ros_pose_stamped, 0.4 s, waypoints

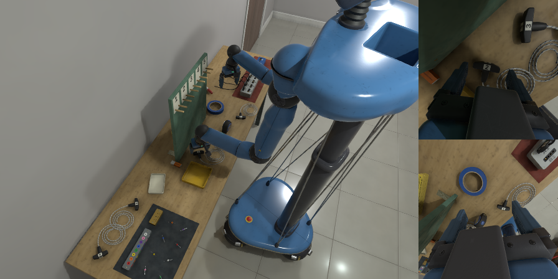R 593 -152 961, 5 1 -100, -37 -93 -3, 94. L 462 237 789, 23 -13 -96, -50 -87 0, 80. Base. Camera -205 912 2044, 42 -47 -78, -73 -68 3
right_pose: {position: {x: 0.5931, y: -0.1523, z: 0.9614}, orientation: {x: -0.981, y: 0.191, z: -0.024, w: 0.009}}
right_gripper: {position: 0.0940}
left_pose: {position: {x: 0.4616, y: 0.2367, z: 0.7894}, orientation: {x: 0.958, y: -0.254, z: 0.128, w: 0.035}}
left_gripper: {position: 0.0804}
base: {forward: 0.0000, left: 0.0000, turn_left: 0.000}

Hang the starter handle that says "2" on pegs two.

right_pose: {position: {x: 0.5932, y: -0.1525, z: 0.9611}, orientation: {x: -0.981, y: 0.191, z: -0.023, w: 0.009}}
left_pose: {position: {x: 0.4642, y: 0.2386, z: 0.7594}, orientation: {x: 0.953, y: -0.271, z: 0.127, w: 0.037}}
left_gripper: {position: 0.0844}
base: {forward: -0.0001, left: 0.0000, turn_left: 0.000}
